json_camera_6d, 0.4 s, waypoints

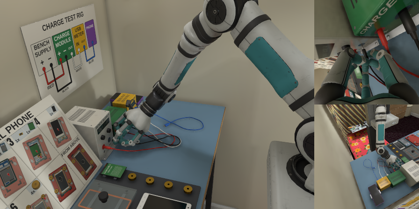R -141 137 988, -67 73 13, 73 68 -9, 0, tips 0 -1 128, 14 -3 148, 9 9 132, -9 6 132, -18 -6 147. Base. Camera 647, -4 -87 -50
{"arm": {"position": [-0.141, 0.137, 0.988], "rotation": [0.153, -0.036, 0.988, 0.731, 0.677, -0.088], "gripper": 0.000, "thumb": [0.000, -0.001, 0.128], "index": [0.014, -0.003, 0.148], "middle": [0.009, 0.009, 0.132], "ring": [-0.009, 0.006, 0.132], "little": [-0.018, -0.006, 0.147]}, "base": [0.000, 0.000, 0.000]}

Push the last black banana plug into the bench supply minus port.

{"arm": {"position": [-0.147, 0.137, 0.989], "rotation": [0.212, -0.032, 0.977, 0.693, 0.710, -0.127], "gripper": 0.000, "thumb": [0.000, 0.002, 0.126], "index": [0.012, -0.003, 0.147], "middle": [0.004, 0.004, 0.127], "ring": [-0.001, 0.001, 0.127], "little": [-0.019, -0.006, 0.148]}, "base": [0.000, 0.000, 0.000]}
